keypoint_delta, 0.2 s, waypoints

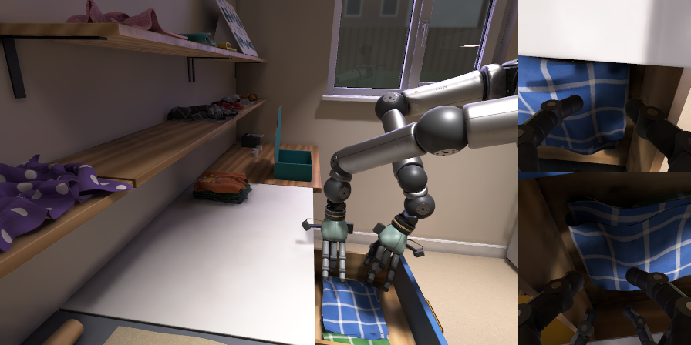R 345 554 778, -46 89 2, -17 -6 -98, 38, tips 0 -28 145, 23 102 129, 0 27 146, -23 100 131. L 235 553 797, 2 100 -6, 18 5 98, 38, tips 0 28 145, 23 -103 129, 0 -27 146, -23 -102 130. Base. Camera 1268, 1 32 95, 100 -2 0

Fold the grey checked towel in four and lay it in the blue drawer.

R500486500502500508499500494t500496500i500500500m500503500r500503497 L501485499501500513497500490t500507500i500501501m500493500r500500500 B500500500
